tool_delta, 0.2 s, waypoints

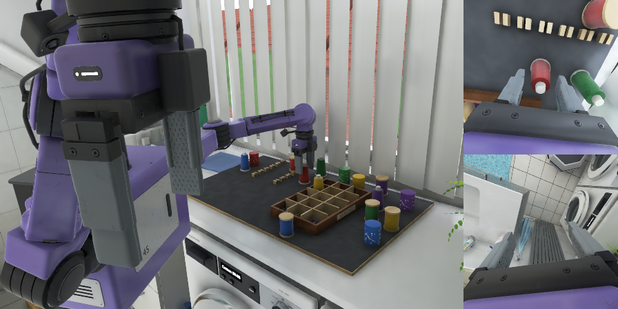R -66 128 255, 0 100 0, 32 0 95, 94. L 242 550 1352, 0 100 0, 76 0 65, 56. Base. Camera 622, -2 33 94, 100 7 0

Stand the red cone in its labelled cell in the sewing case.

R501500500500500502500 L500500500500500500460 B500500500
